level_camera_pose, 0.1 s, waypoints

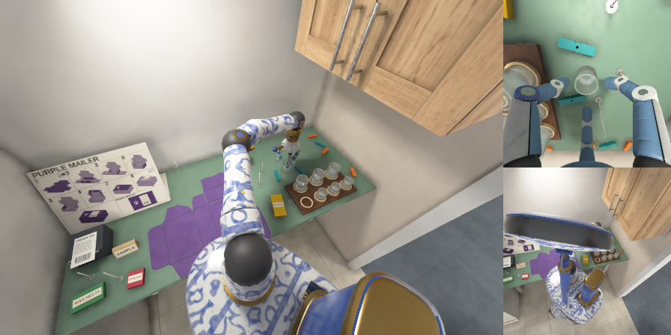R 188 727 662, 0 100 0, 9 0 100, 60, tips 0 -38 147, 33 19 147, -33 19 146. Base. Head -54 50. Camera 1592, 0 77 64, 100 0 0
R547682415500600500509500600060t500500500i500500500m500500500 B500500500 E500500

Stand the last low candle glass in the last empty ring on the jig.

R548691415500600500509500600060 E502500
